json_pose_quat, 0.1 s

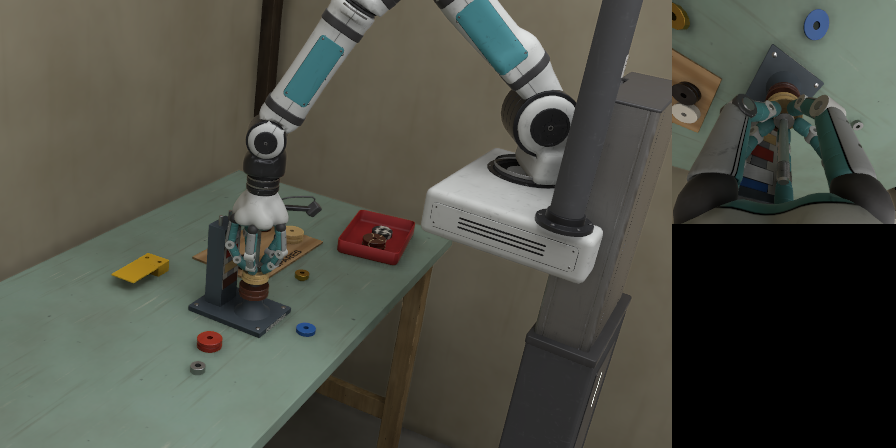R 458 262 117, 0 0 -100, 26 96 0, 23, tips 0 -20 146, 19 -7 146, 11 16 146, -12 16 146, -19 -6 146. Camera -269 1315 789, 43 -80 -41, -85 -52 12
{"arm": {"position": [0.458, 0.262, 0.117], "rotation": [0.000, -0.133, -0.991, 0.000], "gripper": 0.023, "thumb": [0.000, -0.020, 0.146], "index": [0.019, -0.007, 0.146], "middle": [0.011, 0.016, 0.146], "ring": [-0.012, 0.016, 0.146], "little": [-0.019, -0.006, 0.146]}}

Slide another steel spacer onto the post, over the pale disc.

{"arm": {"position": [0.457, 0.261, 0.125], "rotation": [0.001, -0.140, -0.990, 0.000], "gripper": 0.025, "thumb": [0.000, -0.020, 0.145], "index": [0.020, -0.007, 0.145], "middle": [0.012, 0.017, 0.145], "ring": [-0.013, 0.017, 0.145], "little": [-0.020, -0.006, 0.145]}}
